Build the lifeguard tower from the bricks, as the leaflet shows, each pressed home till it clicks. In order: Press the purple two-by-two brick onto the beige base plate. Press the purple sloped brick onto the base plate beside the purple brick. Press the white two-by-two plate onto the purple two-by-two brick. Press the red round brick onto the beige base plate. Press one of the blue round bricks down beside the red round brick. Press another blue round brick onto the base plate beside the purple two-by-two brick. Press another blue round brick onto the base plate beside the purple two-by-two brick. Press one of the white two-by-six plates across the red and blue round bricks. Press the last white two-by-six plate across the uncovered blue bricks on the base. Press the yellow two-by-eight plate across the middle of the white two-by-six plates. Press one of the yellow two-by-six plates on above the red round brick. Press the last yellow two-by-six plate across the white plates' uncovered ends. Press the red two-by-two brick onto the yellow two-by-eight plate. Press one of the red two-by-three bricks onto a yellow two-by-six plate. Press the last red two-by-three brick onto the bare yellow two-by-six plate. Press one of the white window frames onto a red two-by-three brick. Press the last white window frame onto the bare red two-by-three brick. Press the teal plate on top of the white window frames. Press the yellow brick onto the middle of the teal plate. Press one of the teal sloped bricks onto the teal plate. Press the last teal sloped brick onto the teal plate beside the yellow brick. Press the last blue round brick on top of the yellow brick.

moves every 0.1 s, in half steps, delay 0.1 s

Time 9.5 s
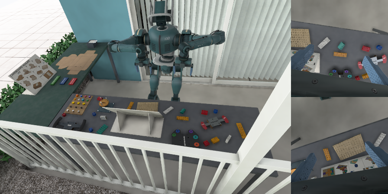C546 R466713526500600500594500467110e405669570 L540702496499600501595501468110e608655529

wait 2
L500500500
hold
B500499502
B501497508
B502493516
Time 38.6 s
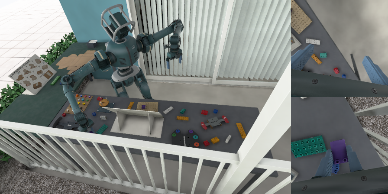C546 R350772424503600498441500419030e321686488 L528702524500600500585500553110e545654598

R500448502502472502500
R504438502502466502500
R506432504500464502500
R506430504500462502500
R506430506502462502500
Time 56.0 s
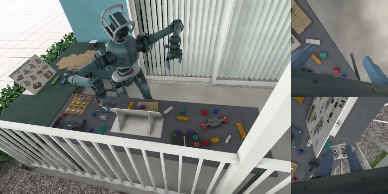C546 R404708433500600499550500414031e342667475 L528702524500600500585500553110e545654598

R569498577502516500500e524480495
R556506562500512498500
R542510550500510498500
R538514544500510500500
R542520548500512500500
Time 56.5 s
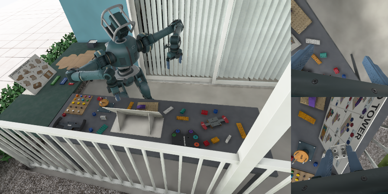C546 R419707451500600500539500408031e348663473 L528702524500600500585500553110e545654598

R554528560500514500500
R563538571500516500500e547492488
R567550575500518500500e557494486
R565556571502518498500e559502486
R561566566502518498500e563508486
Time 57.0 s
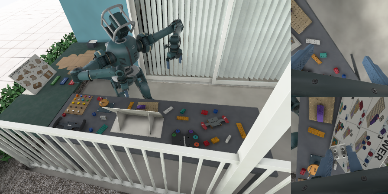C546 R434715467499600499526500403031e359662470 L528702524500600500585500553110e545654598

R556574560500518500500
R550584556500518500500
R544590550500518498500
R536596541500518498500
R529602533500518498500
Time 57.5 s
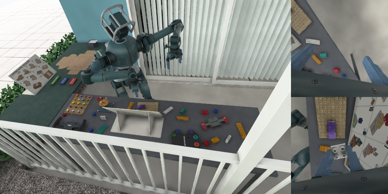C546 R449739484500600500508500400031e379669466 L528702524500600500585500553110e545654598

R523606525500518500500e546546496
R517608519500518500500e546546500
R512602512500516498500e536552501
R508592508500514498500
R504566502498510500500
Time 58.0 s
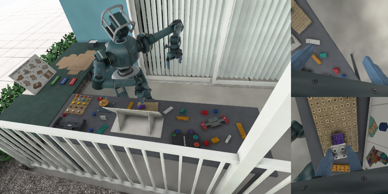C546 R454764490500600500494500400031e389680466 L528703524500600500585500553110e545654598

R500544500498508500500
R500520500
hold
hold
R502502500502500500500
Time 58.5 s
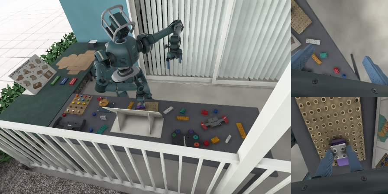C546 R454775490500600500488500401031e391686466 L528702524500600500585500553110e544654598

R502506498
R502510498
R500508500
R500508500
R500508500
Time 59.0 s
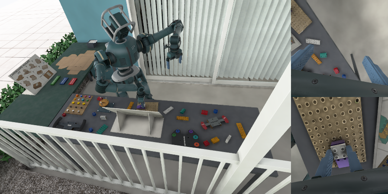C546 R455776490500600500487501401031e392687466 L528702524500600500585500553110e544654598

R500510502
R500516502
R498522502
R498526502
R498524502
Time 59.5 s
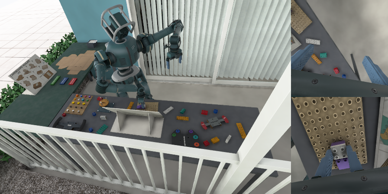C546 R455778490500600500487500401031e392688466 L528702525500600500585500553110e544654598

R498528502
R498530502
R496532502502500500500
hold
hold
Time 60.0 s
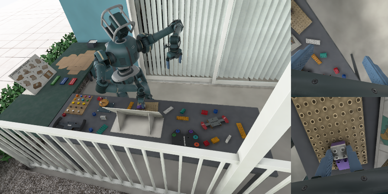C546 R455778490501600500488500401031e392688466 L527702525500600500585500553110e545654598

R498516502
R500504500
R500500500
R500500500502500500510
R500500500500500500509
hold
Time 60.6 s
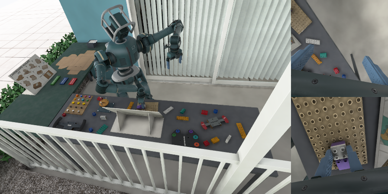C546 R455778490501600501488501401036e391689466 L528702524500600500585500553110e544654598

hold
R500498500
R500488500
R498476500
R496470500500494500500
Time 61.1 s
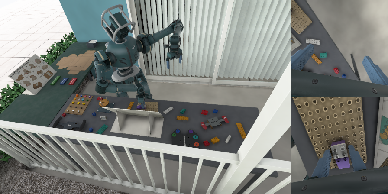C546 R455776490501600500488500401040e391688466 L528702524500600500585500553110e544654598

R494466498500488502500
R482458491500478502500
R468450489500468500506
R457448484500464500500e450460496
R451450482500462500500
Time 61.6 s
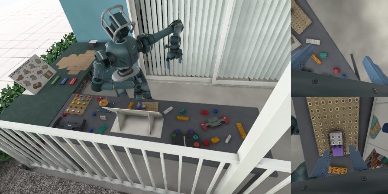C546 R450765488501600500507500400046e386681465 L528702524500600500585500553110e544654598

R449454480500462500500
R449456480500462502500
R449454480500464502500
R447452480500462500500
R447452478500462500500
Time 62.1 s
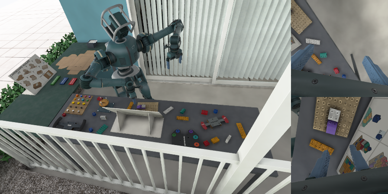C546 R436752483500600500540500408046e369673466 L528702524500600500585500553110e545654598

R447454478500462502500
R453458482502464502500
R457462484500468500500
R467472487500476500500
R480482491500486502500
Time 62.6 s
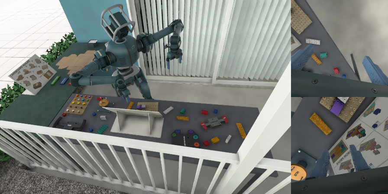C546 R423741478501600500567499426046e351670470 L528702524500600500585500553110e545654598

R492492496500494502500
hold
hold
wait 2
B500500499
B499498491
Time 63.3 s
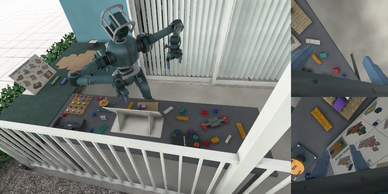C546 R422739477500600500570500429046e348670471 L528702524500600500585500553110e545654598

B498493477
B496488460
B495484446
B493481436
B492480431
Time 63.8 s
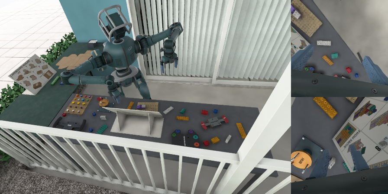C546 R403739476500600500560500420046e332670478 L514702510500600500591500542110e541654584

B492480430
B493482436
B495484444
B496488457
B497492473
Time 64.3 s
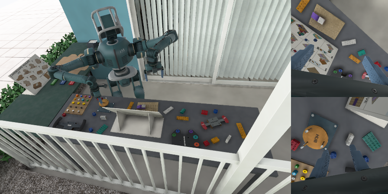C546 R368739481500600500540500408046e299670501 L484702488500600500598500520110e527654553

B499496488
B502496489
R502500500 B506492476
B509485458
B511479444
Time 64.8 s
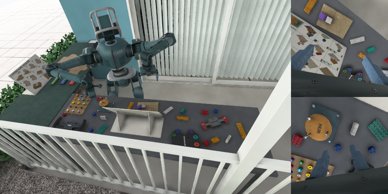C546 R357739483499600500533500405046e289670508 L473703480499600500599501512110e521654542

B513476435
B513474430
B513475432
B512476436
B511480446
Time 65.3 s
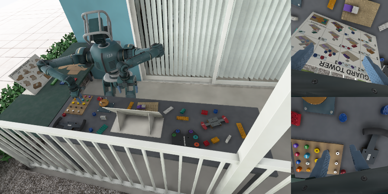C546 R322739488500600500509500400046e264670528 L434702458500600500599500488110e497654508

B508485459
B505492476
hold
hold
hold
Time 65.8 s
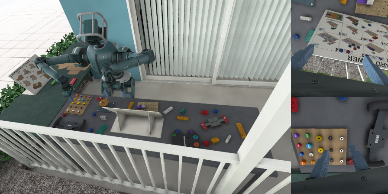C546 R308739493500600500499500400046e252670542 L416702451500600500597500477110e480654491

hold
hold
R494504500500496500500 L492506508500498500460
R488508500500492500500 L483516517500496500460
R478516497500484500500 L467530533500492500460
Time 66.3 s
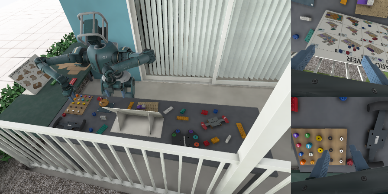C546 R307740493500600500501500400046e252670542 L416703453500600500598500479100e481654492

R468522497500476500500 L452544546500488500460
R458526494500468500500 L440554560500484500460
R454530494500466500500 L433558563500484500468e463490477
R452532494500464500500 L430562561502484500500e449488472
R452532494500464500500 L428562553502482500500
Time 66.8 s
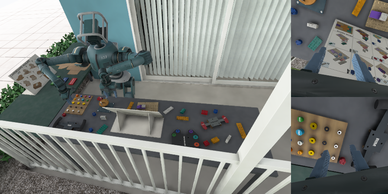C546 R298746492500600500525500403046e249674546 L401716466500600499600500490055e475653488

R452532496500464500500 L420566539502482500500
R452530494500466500500 L415564517500484500500
R452532494500464500500 L412562489500484500500
R452532494500464500500 L413558467500482500500
R452530494500464500500 L418552447500482502500e411528468
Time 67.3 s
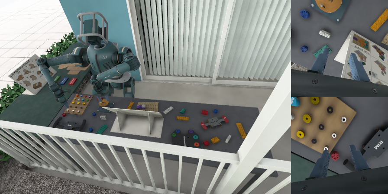C546 R285755491500600500555500417046e247678552 L380733471501600500600499506046e454654477

R454530494500464500500 L422546437500482502500e417530477
R454532494500464500500 L425544431500482502500e419538481
R454532496500464500500 L427548431500484500500e419548485
R456534494500464500500 L429552431500484500500e418552491
R458536494500466500500 L433558433500484500500
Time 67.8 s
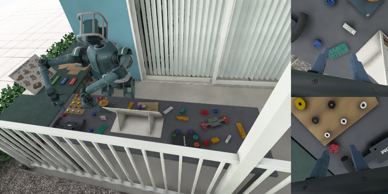C546 R272763489500600500579500439046e246681555 L359746455501600501598499521046e430664470

R466538497500468500500 L436570437498482502500
R474536497500472500500 L446578446498482502500
R486528497498478500500e502502492 L462584458498484500500
R494518500498486500500 L475584469498486500500
R498508500 L489564482498490500500
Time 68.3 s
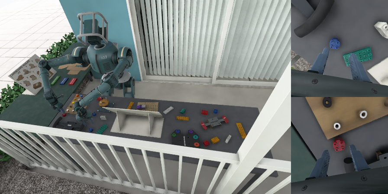C546 R265772489500600500592500461046e247683554 L344766442500600501593499536046e410682471

L498540492500494500500
L500518496
hold
hold
hold
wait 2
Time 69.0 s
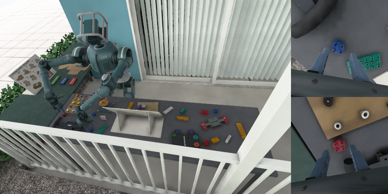C546 R265773489500600500593500462046e247683553 L343773440500600500592500540046e405691473

R502500500 L502500500
hold
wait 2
R498510502 L496508500
R498522502 L494518502
R498536500502498500500 L492530504
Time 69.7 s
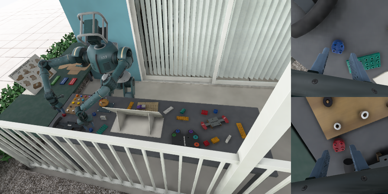C546 R265774489500600500592500462046e247684553 L343774440500600500592500540046e404692474

R500542500 L492538502
R500536500 L496534500498500500500
R500524500 L500522500e494506506
R498512500 L500510500
hold
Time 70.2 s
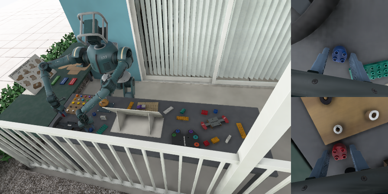C546 R265782489500600501593500463046e248687550 L342782441500600500592500540046e402696475

hold
R502498500500500500460 L502500500500500500460
R502498500500500500460 L502500500500500500460
R500500500500500500460 L500500500500500500460
R500500500500500500464
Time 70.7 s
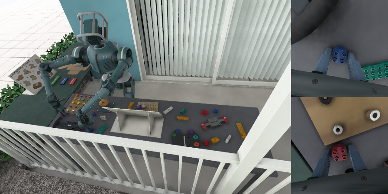C546 R265783489500600501593500463036e248687549 L342782441500600500592500540032e401696475

hold
hold
L500498500
R500492500 L500490500
R500480500 L502478500500502500500
R502462500500498500500 L510462508500508500500
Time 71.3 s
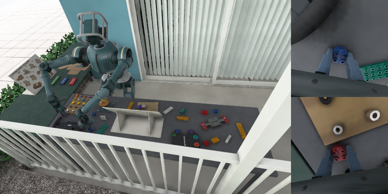C546 R265782489500600501593500463030e247686550 L342781441500600500592500539030e402695475

R508448498500494500500 L521448521500514500500
R522430497500490500500 L539438536500518502500
R536418495500488500500 L556434550500522500500e579420477
R550418494500488502500 L564434559502524500500e579422485
R562422490500488500500 L566436561502526500500e580430493
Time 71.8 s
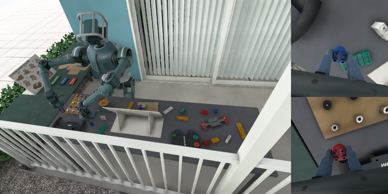C546 R271764488500600500595500470030e247680553 L352766449500600499597501525030e419677469

R574432489500488500500 L568438561502526500500e578436501
R581436487500488500500e513466465 L570436563500526498500
R584444489502488500500 L570438563500524498500
R584448489500488500500 L568440561502524498500
R580456489500488500500 L564444555502524500500
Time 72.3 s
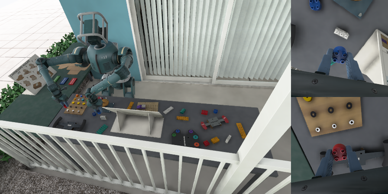C546 R292747485499600500598501481030e251673544 L370749466499600499600501502030e440661471

R570462491500490498500 L556450548502522500500
R550472492500492498500 L543462536500516498500
R530484495 L525478523500508498500
R512494498500498500500 L510490510
R504498500
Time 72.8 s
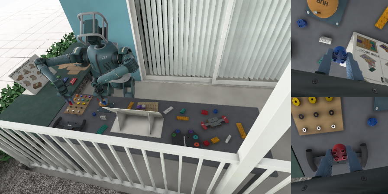C546 R305740483500600500599500487030e254670537 L381740475500600499599500488030e451656475

L500500500
L500500500500502500500
hold
hold
hold
B499503500
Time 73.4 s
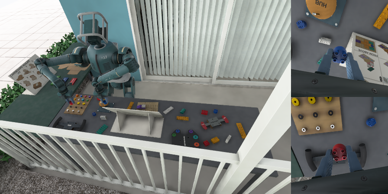C546 R306739483500600500599500488030e254670536 L381739475500600500599500487030e451656475

B497508500
B494514500
B492519500
B490524500
B488528500
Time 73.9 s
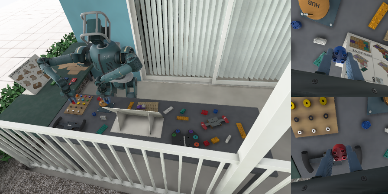C546 R312739484500600500599500488030e260670537 L388739476500600500599500487030e457656476

B487532501
R502500500 B486534501
B485536500
B484537500
B484537500
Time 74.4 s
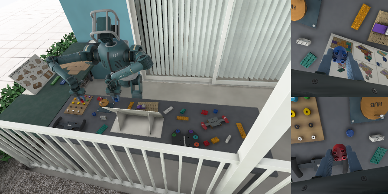C546 R331740487500600500599500488030e278670540 L407739479500600500599500487030e475656479

B485536500
B486535500
B487532500
B488529500
B490524500
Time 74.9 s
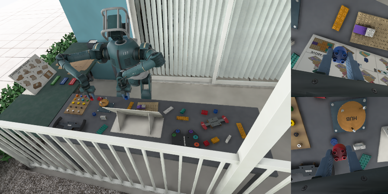C546 R351739490500600500599500488030e298670543 L427739483500600500599500487030e495656482

B492520500
B494515500
B496509500
B498504500
B498503500
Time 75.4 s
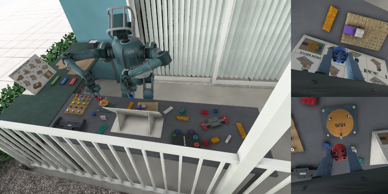C546 R360739492500600500599500488030e309670545 L436739484500600500599500487030e506656484

B497507500
B496513500
B494520500
B492525500
B491528500
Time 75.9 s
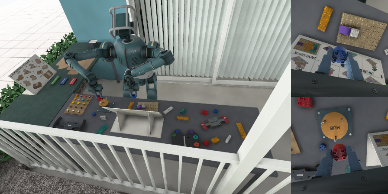C546 R368740493500600500599500488030e317670546 L443739485500600500599500487030e514656485

B490532500
B489534501
B488536501
B487537500
B487538500
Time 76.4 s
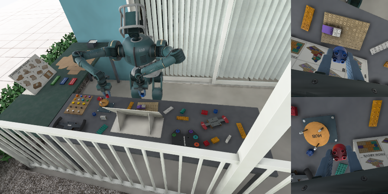C546 R385740494500600500599500488030e332670547 L461739486500600500599500488030e529656486

B488537500
B489534500
B490532500
B491528500
B492524500
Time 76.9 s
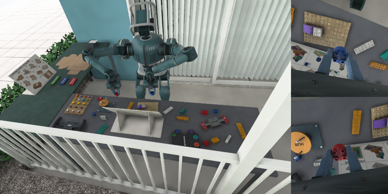C546 R405739496500600500599500488030e351670548 L480739488500600500599500488030e549656488

B493519500
B495514500
B497509500
hold
hold
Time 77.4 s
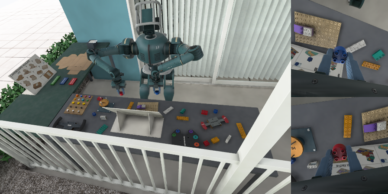C546 R413739496500600500599500488030e362670549 L489739489500600500599500488030e559656489

hold
hold
hold
R510504498 L510504498
R522512495 L522508495
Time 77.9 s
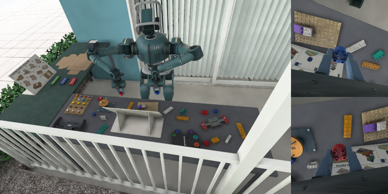C546 R413740496500600500599500488030e362670549 L489739489500600500599500488030e559656489

R543522488 L542516490
R563530482 L561524484
R579538477 L579532483
R585544475 L589534480e573522527
R589546478 L591536480e583532533
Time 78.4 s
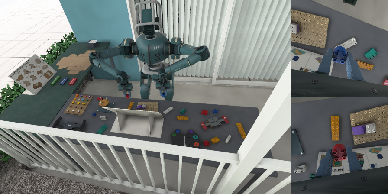C546 R428747492500600501599501488030e369672538 L503745485500600500599500487030e571660492

R591546478 L593536478e587548539
R591546476 L595538478e586564545
R591546474 L593536478e574552549
R589546476 L583532481500498498500e560542546
R591546478 L571526485e550538544
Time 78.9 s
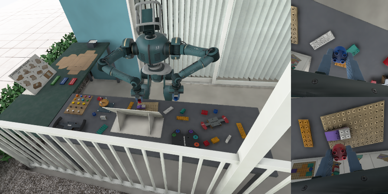C546 R452760486500600501599501488030e387678520 L527755480500600500599501487030e592672502

R589546478 L551518488
R587548475 L532512491
R575548479 L514506497
R561548484
R536540489
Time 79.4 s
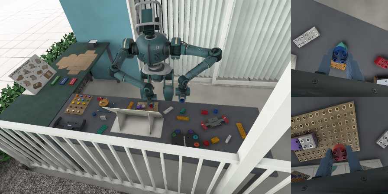C546 R474772480500600501599500488030e409688510 L537758477500600500599500488030e600678510

R516530495
R504516498
hold
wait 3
R498500500 L498500500
L496500500
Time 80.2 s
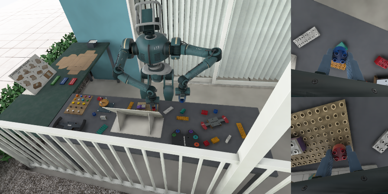C546 R478778479500600500599500488030e415693509 L537758477500600500599500488030e600678510

R498500500
hold
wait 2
R500504500
R502508500
R502510500
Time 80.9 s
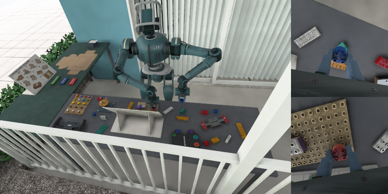C546 R477778479500600500599500488030e415693509 L536758477500600500599500488030e600678509

R502510500
R500508500
R500508500
R500510500
R500512500
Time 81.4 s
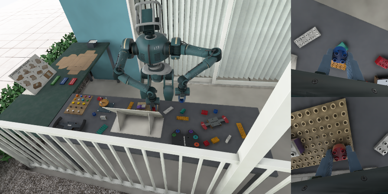C546 R478780479500600500599500488030e415695509 L537758477500600500599500488030e600678509

R500518502
R500522502
R500524502
R500528502
R500532502
